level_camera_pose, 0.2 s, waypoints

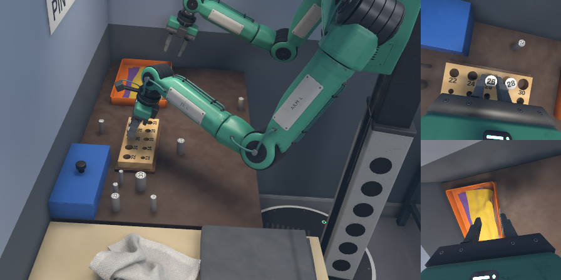R -78 774 1594, -31 95 0, 95 31 1, 45. L -174 833 1142, -37 93 1, -1 -1 100, 25. Base. Camera 899, 5 60 80, 100 -8 0
R481693649469595500595531501045 L457708536463593501499499600025 B500500500

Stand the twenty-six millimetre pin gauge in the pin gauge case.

L457709536463593501499499600015
